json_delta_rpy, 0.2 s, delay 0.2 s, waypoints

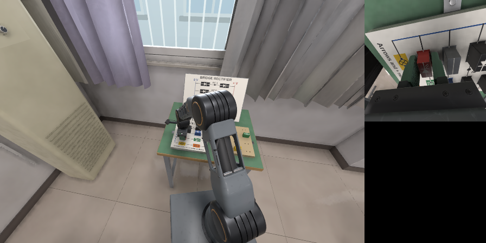R 512 103 863, 0 0 -100, 96 -27 0, 25. Base. Camera 19 158 1529, 68 -7 -73, -10 -99 0

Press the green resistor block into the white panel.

{"arm": {"position": {"x": -0.4, "y": -4.4, "z": 23.1}, "rotation": {"roll": -0.4, "pitch": 0.1, "yaw": 0.0}, "grip": 0.32}, "base": {"forward": 0.4, "left": 0.0, "turn_left": 0.0}}
